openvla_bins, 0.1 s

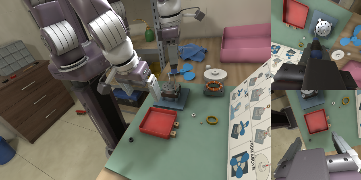R 23 11 467, 36 60 71, 82 16 -55, 94. L 146 -119 548, 24 79 57, 29 -62 73, 30. Base. Camera 497, -24 -79 -57

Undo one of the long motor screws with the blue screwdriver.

128 128 128 128 128 128 255 128 128 128 126 124 125 1 128 128 128
